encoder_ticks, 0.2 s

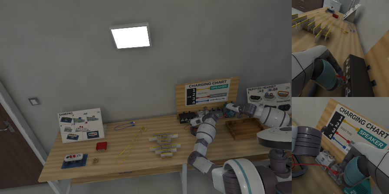R joints 93 44 -68 104 -141 50 -139, 853 -79 982, 33 15 -93, 85 39 36, 0, tips 22 47 153, 25 69 155, 9 56 79. L joints 76 13 -43 70 -14 -98 155, 963 206 854, 76 13 -63, 31 -93 18, 0, tips 15 -45 153, 25 -70 155, 9 -56 79. Torso joints 433. Base. Camera -443 583 2186, 82 2 -57, -6 -99 -12
3105,2543,1278,3226,447,2617,470,0,22,47,153,25,69,155,9,56,79,2911,2191,1558,2847,1890,929,3806,0,15,-45,153,25,-70,155,9,-56,79,433,0,0,2048

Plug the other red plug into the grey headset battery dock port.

3105,2542,1278,3224,448,2615,469,0,25,61,148,27,57,150,9,56,79,2916,2187,1558,2834,1889,937,3807,0,24,-67,145,28,-49,147,9,-56,79,433,0,0,2048
